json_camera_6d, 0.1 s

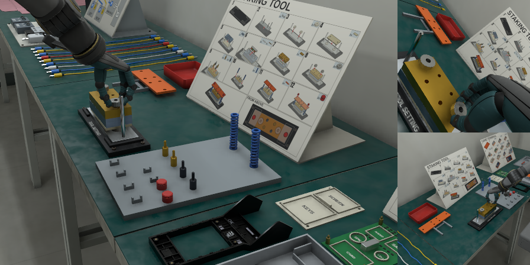R -172 -66 958, -1 91 42, 77 -25 58, 17, tips 12 25 104, 19 56 105, 3 55 105. Base. Camera 434, 1 -91 -42
{"arm": {"position": [-0.172, -0.066, 0.958], "rotation": [-0.634, -0.329, 0.700, 0.774, -0.255, 0.580], "gripper": 0.017, "thumb": [0.012, 0.025, 0.104], "index": [0.019, 0.056, 0.105], "middle": [0.003, 0.055, 0.105]}, "base": [0.000, 0.000, 0.000]}

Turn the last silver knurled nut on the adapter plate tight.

{"arm": {"position": [-0.171, -0.066, 0.958], "rotation": [-0.322, -0.401, 0.857, 0.947, -0.131, 0.295], "gripper": 0.002, "thumb": [0.016, 0.047, 0.095], "index": [0.017, 0.039, 0.100], "middle": [0.004, 0.046, 0.102]}, "base": [0.000, 0.000, 0.000]}
